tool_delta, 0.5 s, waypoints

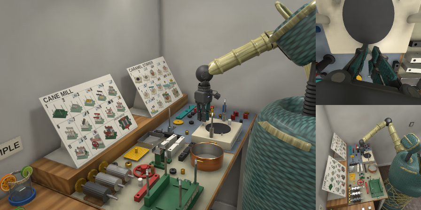R 222 538 1280, 0 100 -1, -72 0 -69, 13. Base. Camera 632, -1 34 94, 100 3 0

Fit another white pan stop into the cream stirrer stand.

R500500513500500500495 B500500500
